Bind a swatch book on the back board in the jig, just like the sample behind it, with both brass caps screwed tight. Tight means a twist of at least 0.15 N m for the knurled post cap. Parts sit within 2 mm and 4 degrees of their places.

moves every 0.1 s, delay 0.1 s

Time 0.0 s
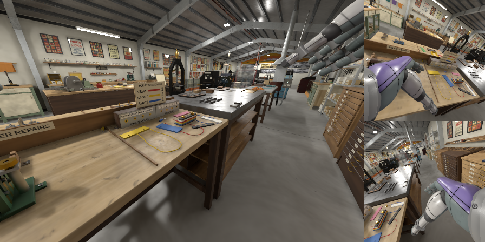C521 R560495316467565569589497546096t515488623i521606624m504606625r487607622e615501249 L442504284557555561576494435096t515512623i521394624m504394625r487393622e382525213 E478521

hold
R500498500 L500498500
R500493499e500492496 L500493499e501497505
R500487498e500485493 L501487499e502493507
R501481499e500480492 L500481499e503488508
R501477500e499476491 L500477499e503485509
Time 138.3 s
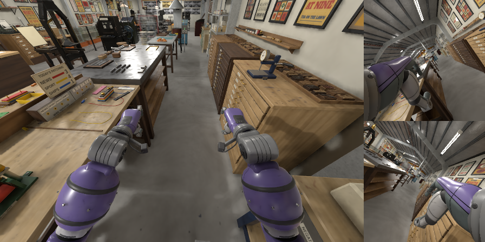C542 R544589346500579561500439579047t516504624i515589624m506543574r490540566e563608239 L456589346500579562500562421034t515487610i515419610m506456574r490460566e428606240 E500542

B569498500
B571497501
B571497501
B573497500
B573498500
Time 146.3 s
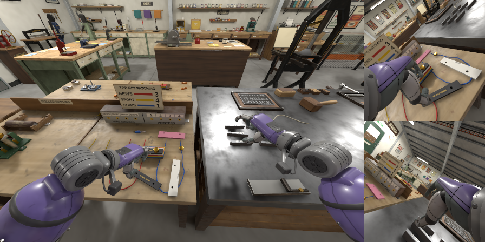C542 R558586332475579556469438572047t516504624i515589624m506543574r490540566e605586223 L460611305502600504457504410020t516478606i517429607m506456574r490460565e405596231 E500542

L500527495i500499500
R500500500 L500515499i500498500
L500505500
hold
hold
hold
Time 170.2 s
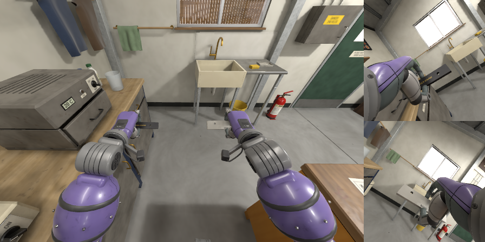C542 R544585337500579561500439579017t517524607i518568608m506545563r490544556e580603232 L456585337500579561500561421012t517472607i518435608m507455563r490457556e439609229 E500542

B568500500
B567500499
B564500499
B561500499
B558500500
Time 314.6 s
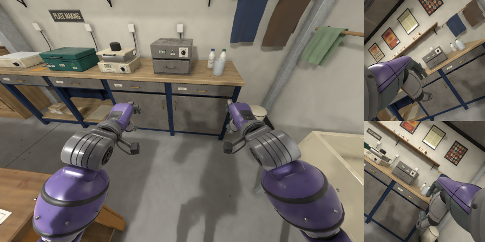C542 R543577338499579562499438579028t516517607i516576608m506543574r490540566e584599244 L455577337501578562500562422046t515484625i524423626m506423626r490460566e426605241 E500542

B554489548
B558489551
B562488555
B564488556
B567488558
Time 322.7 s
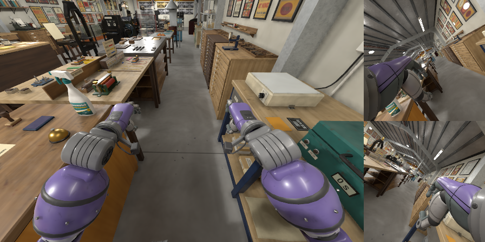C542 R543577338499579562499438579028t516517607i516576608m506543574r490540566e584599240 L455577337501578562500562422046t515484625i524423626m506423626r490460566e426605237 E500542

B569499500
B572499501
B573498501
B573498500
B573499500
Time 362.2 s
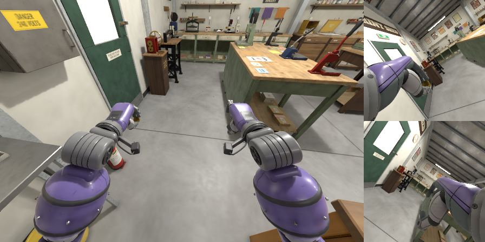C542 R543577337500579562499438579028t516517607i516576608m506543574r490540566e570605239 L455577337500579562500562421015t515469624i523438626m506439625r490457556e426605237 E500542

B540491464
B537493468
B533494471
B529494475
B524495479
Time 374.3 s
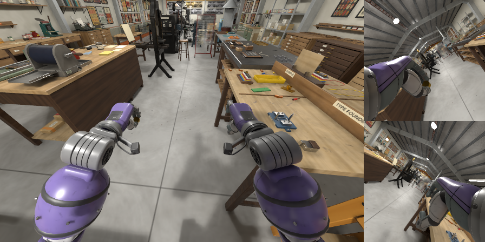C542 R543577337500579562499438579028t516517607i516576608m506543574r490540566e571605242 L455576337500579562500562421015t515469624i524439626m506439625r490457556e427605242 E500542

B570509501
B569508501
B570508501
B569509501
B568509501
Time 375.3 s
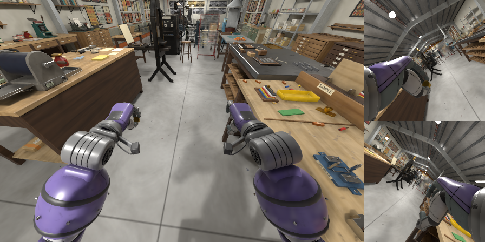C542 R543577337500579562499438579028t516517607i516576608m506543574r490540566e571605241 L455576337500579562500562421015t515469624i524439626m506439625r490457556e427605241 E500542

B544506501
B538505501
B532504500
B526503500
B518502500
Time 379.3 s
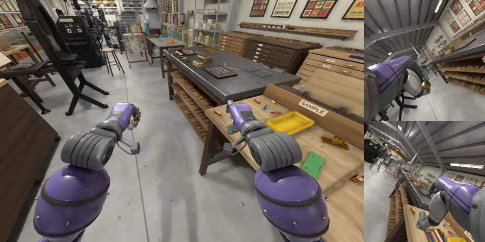C542 R543577337500579562499438579028t516517607i516576608m506543574r490540566e571605241 L455576337500579562500562421015t515469624i524439626m506439625r490457556e427605241 E500542

B518509458
B521510450
B523511444
B526512439
B528513432
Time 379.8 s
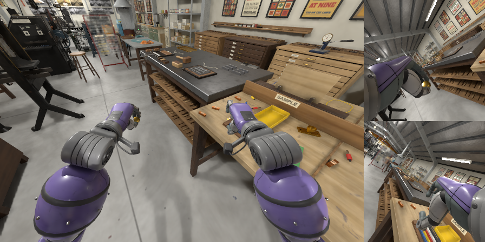C542 R543577337500579562499438579028t516517607i516576608m506543574r490540566e571605241 L455576337500579562500562421015t515469624i524439626m506439625r490457556e427605241 E500542

B529513429
B532514424
B533514422
B533515421
B534515418
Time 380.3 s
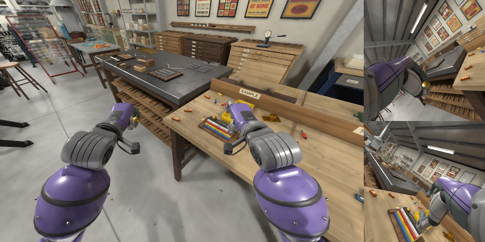C542 R543577337500579562499438579028t516517607i516576608m506543574r490540566e571605241 L455577337500579562500562421015t515469624i524439626m506439625r490457556e427605241 E500542

B534515418
B534515419
B534515419
B533514422
B531514425
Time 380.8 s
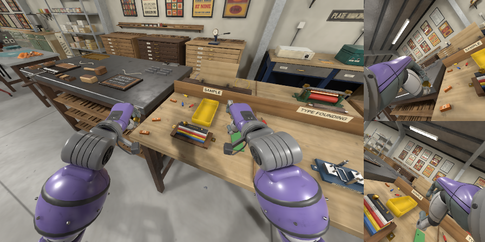C542 R543577337500579562499438579028t516517607i516576608m506543574r490540566e571605241 L455577337500579562500562421015t515469624i524439626m506439625r490457556e427605241 E500542

B529514429
B527512435
B526511439
B523511445
B519510453
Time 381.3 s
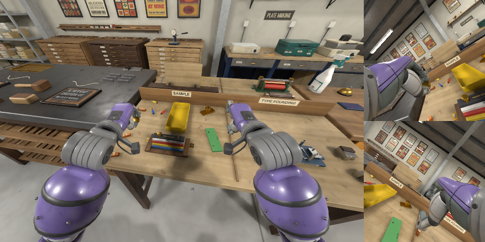C542 R543577337500579562499438579028t516517607i516576608m506543574r490540566e571605241 L455576337500579562500562421015t515469624i524439626m506439625r490457556e427605241 E500542

B516508459
B513506467
B510505475
B507504483
B504502491
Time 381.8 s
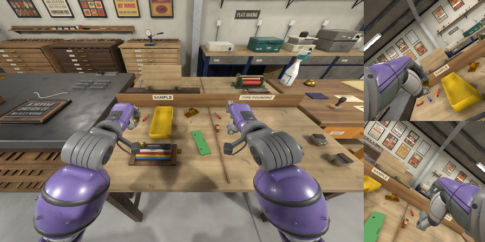C542 R543577337500579561499438579028t516517607i516576608m506543574r490540566e571605241 L455577337500579562500562421015t515469624i524439626m506439625r490457556e427605241 E500542

hold
hold
hold
hold
Lt503484495
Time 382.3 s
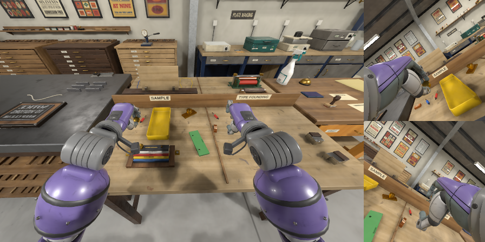C542 R543577337500579562499438579028t516517607i516576608m506543574r490540566e571605241 L455576337500579562500562421015t515469624i524439626m506439625r490457556e427605241 E500542

hold
hold
R509501497500494500500 L508506497495498500500
R518502493500486500500 L517513495490495500500
R526503490500480500500 L526517493484491499500e532502523
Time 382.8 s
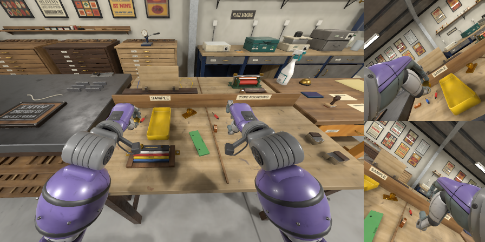C542 R544577337498579561497438579028t516517607i516576608m506543574r490540566e575604240 L457578337499580559501559420015t516469624i524439626m506439625r490457556e429605242 E500542

R528503490500477500500 L530519492479489498500e528495534
R524501491500480501500 L529520493476488497500e522489540
R518500493500485501500 L527522493475487496500e528488535
R510500497500492501500 L525525493476487495500e534493522
L522527494479489494500
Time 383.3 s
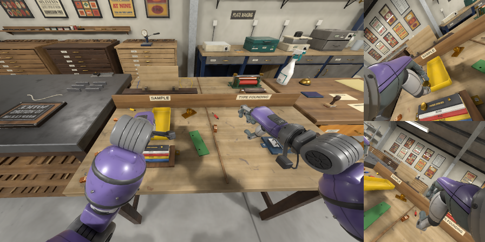C542 R556578332476579557469438573028t516517607i516576608m506543574r490540566e605586226 L471590331495597523521524405015t516469624i524439626m506439625r490457556e444603258 E500542

L513525496486493496500
L505521498493496498500
L501512499497498499500
L500504500
hold
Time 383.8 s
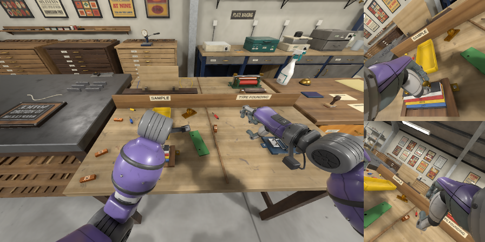C542 R557578331475579556468438572028t516517607i516576608m506543574r490540566e607584225 L478601329499600500534500406015t516469624i524439626m506439625r490457556e454602259 E500542

hold
Lt501484495
Le489498506
Le478495511
Le476492512
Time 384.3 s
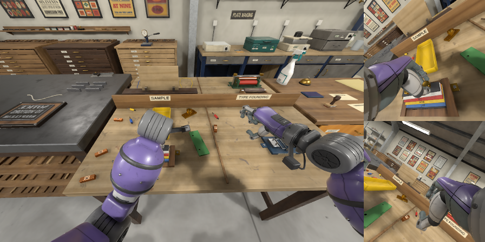C542 R557578331475579556468438572028t516517607i516576608m506543574r490540566e606584225 L478601329499600500534500406015t515469624i524439626m506439625r490457556e451602260 E500542

Le483494509
hold
hold
hold
hold
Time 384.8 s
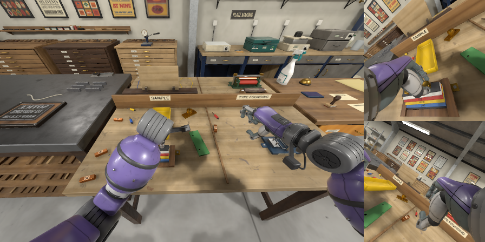C542 R557578331475579556468438572028t516517607i516576608m506543574r490540566e606584225 L478601329500600500534500406015t515469624i524439626m506439625r490457556e444600264 E500542

L501501500
L503501500
hold
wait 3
L500501500500500499500
L501502500
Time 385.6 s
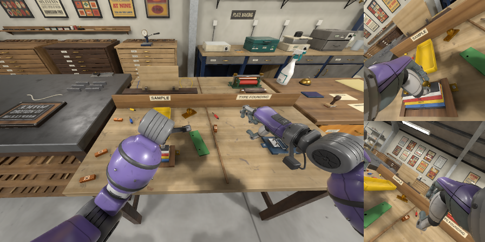C542 R557578331475579556468438572028t516517607i516576608m506543574r490540566e607584225 L478601329500600500534500406015t515469624i524439626m506439625r490457556e445600264 E500542

L501503500
hold
L499501501
L499501500
L499501499
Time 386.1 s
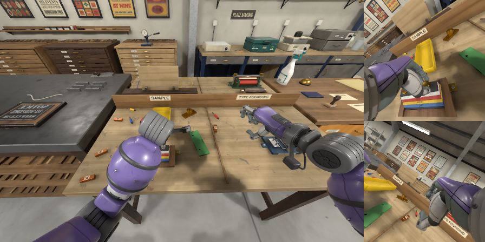C542 R557578331475579556468438572028t516517607i516576608m506543574r490540566e606584225 L479603329500600500534500406015t515469624i524439626m506439625r490457556e445600263 E500542

hold
L500500499
L501501500
hold
L501501501
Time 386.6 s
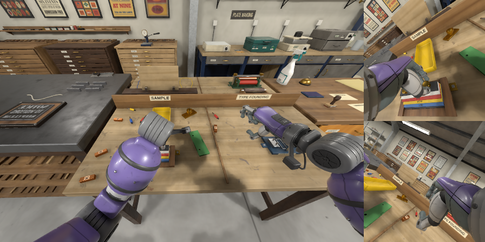C542 R557578331475579556468438572028t516517607i516576608m506543574r490540566e606584225 L479603328500600500534500406015t515469624i524439626m506439625r490457556e445601262 E500542

L500501501
hold
L499501500
hold
hold
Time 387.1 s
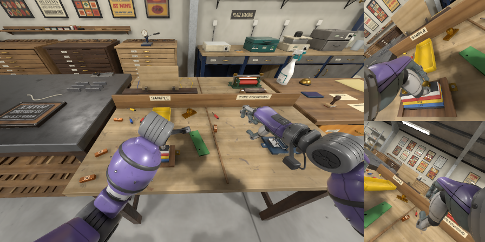C542 R557578331475579556468438572028t516517607i516576608m506543574r490540566e606584225 L478603329500600500534500406015t515469624i524439626m506439625r490457556e445601262 E500542

L500496500
L500492500
L500494500
hold
hold
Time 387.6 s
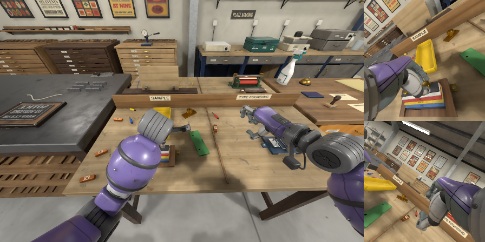C542 R557578331475579556468438572028t516517607i516576608m506543574r490540566e606584225 L478601329500600500534500406015t515469624i524439626m506439625r490457556e445600264 E500542

L500501500
L500502500499500501500
L500503500
L500503501
L500503500
hold
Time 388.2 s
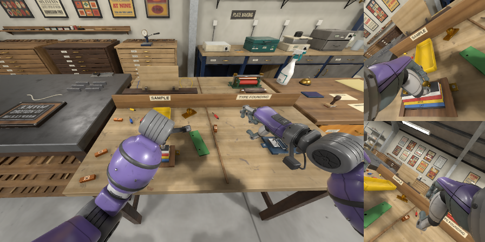C542 R557578331475579556468438572028t516517607i516576608m506543574r490540566e606584225 L478603329500600499534499406015t515469624i524439626m506439625r490457556e445600263 E500542

L500500499
L501500499
L501501500
L501501501
L499501501
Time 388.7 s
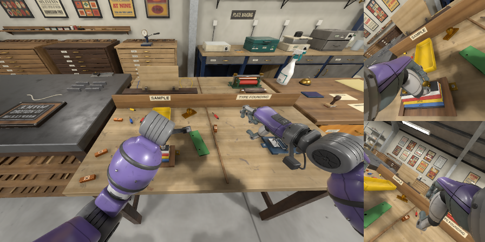C542 R557578331475579556468438572028t516517607i516576608m506543574r490540566e606584225 L479603328500600499534499406015t515469624i524439626m506439625r490457556e445600263 E500542

hold
hold
L500501499
hold
L500501500
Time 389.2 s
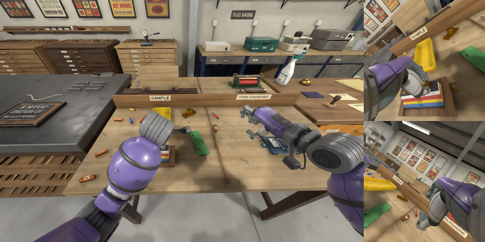C542 R557578331475579556468438572028t516517607i516576608m506543574r490540566e606584225 L478603328500600499534500406015t515469624i524439626m506439625r490457556e445600263 E500542

hold
hold
L501496500
L501492500
L500494500
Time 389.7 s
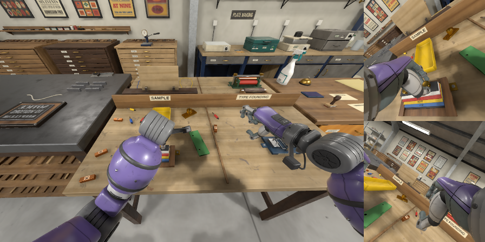C542 R557578331475579556468438572028t516517607i516576608m506543574r490540566e607584225 L479602328500600499534499406015t515469624i524439626m506439625r490457556e445600263 E500542

hold
hold
L499500501501500500500
L499501501
L500503500
L500504499
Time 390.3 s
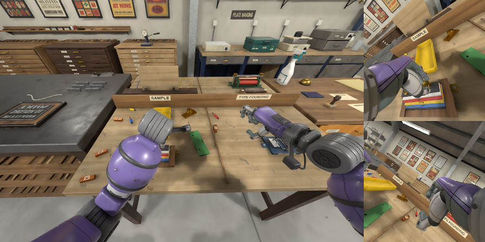C542 R557578331475579556468438572028t516517607i516576608m506543574r490540566e606584225 L478601329500600500534500406015t515469624i524439626m506439625r490457556e445600264 E500542

L501502500
hold
L500500501
L499501501
hold
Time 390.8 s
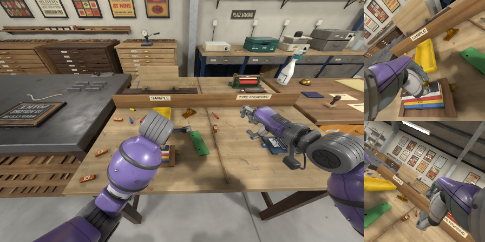C542 R557578331475579556468438572028t516517607i516576608m506543574r490540566e606584225 L478603329500600500534500406015t515469624i524439626m506439625r490457556e445600263 E500542

L499501499
hold
L501500499
L502501500
hold
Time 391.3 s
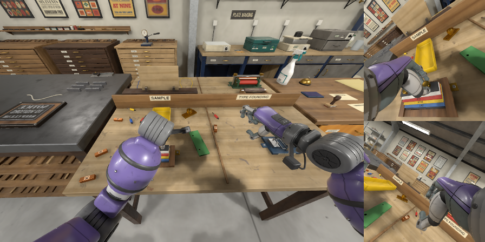C542 R557578331475579556468438572028t516517607i516576608m506543574r490540566e607584225 L478603329500600500534500406015t515469624i524439626m506439625r490457556e445600263 E500542

L500501501
L499501500
L499501500
hold
hold
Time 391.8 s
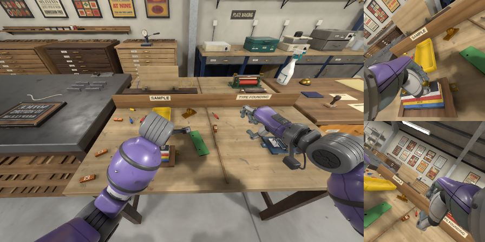C542 R557578331475579556468438572028t516517607i516576608m506543574r490540566e606584225 L478603329500600500534500406015t515469624i524439626m506439625r490457556e445601262 E500542

L500496500
L500492500
L500493500
hold
hold
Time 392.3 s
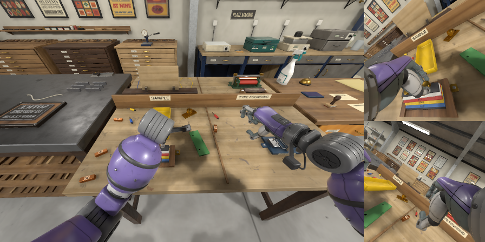C542 R557578331475579556468438572028t516517607i516576608m506543574r490540566e606584225 L478601329500600500534500406015t515469624i524439626m506439625r490457556e445600264 E500542

hold
L499502501500500499500
L499504501
L499504500
L500503500
L500502501
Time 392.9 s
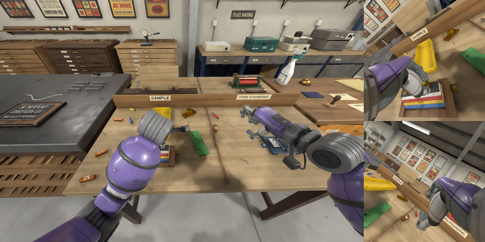C542 R557578331475579556468438572028t516517607i516576608m506543574r490540566e607584225 L478602329500600500534500406015t515469624i524439626m506439625r490457556e445600263 E500542

L499501501
L499501499
hold
L501500499
L501500500
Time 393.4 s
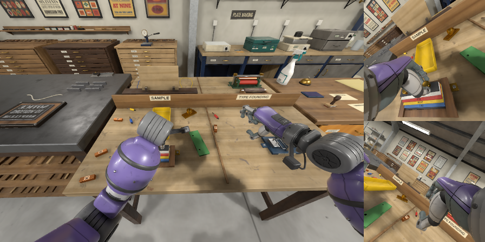C542 R557578331475579556468438572028t516517607i516576608m506543574r490540566e607584225 L478603329500600500534500406015t515469624i524439626m506439625r490457556e445601262 E500542

L501501501
hold
L500501501
L499501500
L499501500
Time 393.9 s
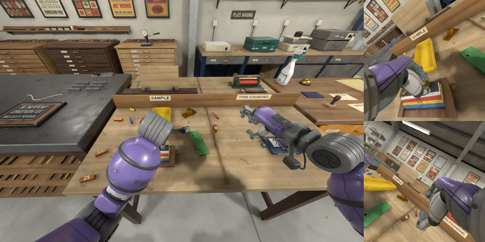C542 R557578331475579556468438572028t516517607i516576608m506543574r490540566e607584225 L478603329500600500534500406015t515469624i524439626m506439625r490457556e445601262 E500542

L500502500
hold
hold
L500497500
R500500500 L500493500
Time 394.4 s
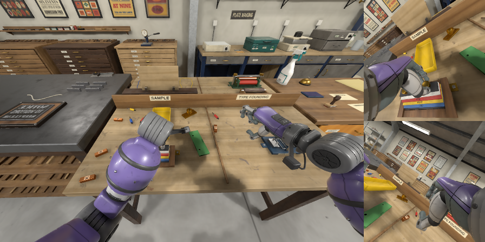C542 R557578331475579556468438572028t516517607i516576608m506543574r490540566e606584225 L478604329500600500534500406015t515469624i524439626m506439625r490457556e445601262 E500542

L500493500
hold
hold
hold
L501501501
L501503502500499500500
